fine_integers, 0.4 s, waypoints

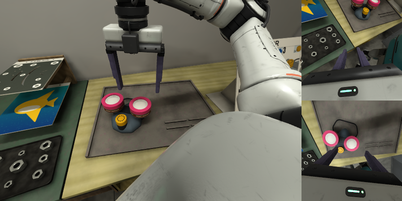R 371 -237 194, 1 0 -100, -78 -63 0, 111. L 337 165 107, 19 -62 -76, -78 -56 26, 40. Base. Head -44 43. Camera 130 -58 412, 53 -51 -68, -69 -72 0
37134,-23700,19436,-28341,13528,-118,11088,33654,16453,10679,23161,-10607,6169,4000,0,0,0,-7681,7515

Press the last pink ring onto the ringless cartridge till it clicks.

done
